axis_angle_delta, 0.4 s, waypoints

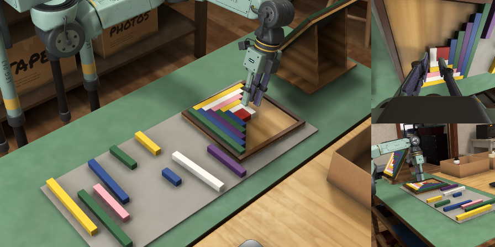R 672 307 862, -1 -26 -97, -5 -96 26, 24. Base. Camera 1419 -580 1769, -57 50 -66, 66 75 0

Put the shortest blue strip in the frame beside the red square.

position: 2.5 -16.1 0.7; rotation: 0.97 -0.02 0.25 7.8
base: 0.0 0.0 0.0
